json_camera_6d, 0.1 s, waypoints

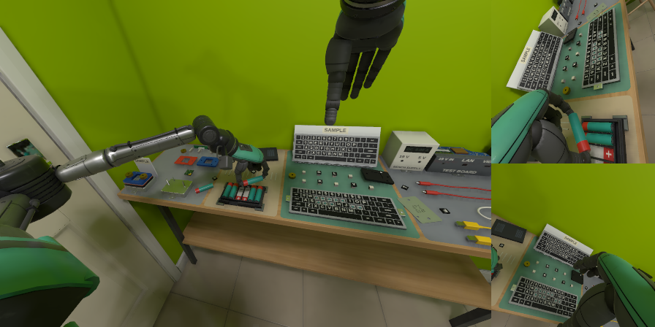R 150 -101 296, 9 79 60, 45 -57 69, 96, tips 15 -12 123, 21 106 124, 4 106 125, -13 107 122, -28 104 102. L 22 47 552, 6 73 68, -94 26 -21, 40, tips 15 -9 124, 15 -84 125, 6 -45 63, -10 -42 56, -22 -42 51. Base. Camera 450, -9 -79 -60
{"right": {"position": [0.150, -0.101, 0.296], "rotation": [-0.889, -0.211, 0.407, 0.450, -0.572, 0.686], "gripper": 0.096, "thumb": [0.015, -0.012, 0.123], "index": [0.021, 0.106, 0.124], "middle": [0.004, 0.106, 0.125], "ring": [-0.013, 0.107, 0.122], "little": [-0.028, 0.104, 0.102]}, "left": {"position": [0.022, 0.047, 0.552], "rotation": [0.327, 0.628, -0.706, -0.943, 0.260, -0.205], "gripper": 0.040, "thumb": [0.015, -0.009, 0.124], "index": [0.015, -0.084, 0.125], "middle": [0.006, -0.045, 0.063], "ring": [-0.010, -0.042, 0.056], "little": [-0.022, -0.042, 0.051]}, "base": [0.000, 0.000, 0.000]}

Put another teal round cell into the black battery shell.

{"right": {"position": [0.149, -0.101, 0.295], "rotation": [-0.889, -0.211, 0.407, 0.450, -0.571, 0.687], "gripper": 0.096, "thumb": [0.015, -0.012, 0.123], "index": [0.021, 0.106, 0.124], "middle": [0.004, 0.106, 0.125], "ring": [-0.013, 0.107, 0.122], "little": [-0.028, 0.104, 0.102]}, "left": {"position": [0.013, 0.048, 0.554], "rotation": [0.537, 0.537, -0.650, -0.842, 0.382, -0.380], "gripper": 0.026, "thumb": [0.016, -0.025, 0.123], "index": [0.016, -0.069, 0.124], "middle": [0.006, -0.045, 0.063], "ring": [-0.010, -0.042, 0.057], "little": [-0.021, -0.041, 0.052]}, "base": [0.000, 0.000, 0.000]}
